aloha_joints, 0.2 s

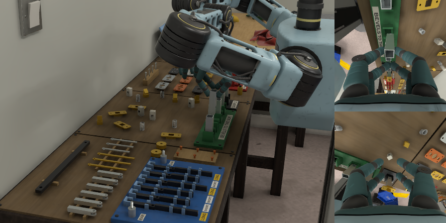R joints 116 49 -102 115 -68 93 -52, 396 -166 120, -7 -2 -100, 44 -90 -1, 27, tips 19 -21 131, 19 22 131, -19 21 131, -19 -21 131. L joints 113 30 -89 129 -69 74 98, 286 -6 127, 1 -23 -97, 100 -2 1, 13, tips 19 13 131, 19 -16 131, -19 -5 127, -19 7 128. Torso joints 586. Base. Camera 90 1297 573, 23 -90 -37, -97 -26 2
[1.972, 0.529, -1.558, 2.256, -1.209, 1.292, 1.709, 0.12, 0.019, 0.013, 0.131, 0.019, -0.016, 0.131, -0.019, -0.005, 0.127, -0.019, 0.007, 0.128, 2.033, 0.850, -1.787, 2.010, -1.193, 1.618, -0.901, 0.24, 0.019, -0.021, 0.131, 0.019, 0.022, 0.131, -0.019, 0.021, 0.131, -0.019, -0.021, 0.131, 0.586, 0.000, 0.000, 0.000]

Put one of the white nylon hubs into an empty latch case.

[1.971, 0.537, -1.569, 2.284, -1.221, 1.282, 1.741, 0.00, 0.019, 0.001, 0.126, 0.019, 0.004, 0.123, -0.019, 0.003, 0.123, -0.019, -0.001, 0.123, 1.955, 0.788, -1.800, 1.752, -1.290, 1.608, -1.330, 0.24, 0.019, -0.021, 0.131, 0.019, 0.022, 0.131, -0.019, 0.021, 0.131, -0.019, -0.022, 0.131, 0.587, 0.000, 0.000, 0.000]
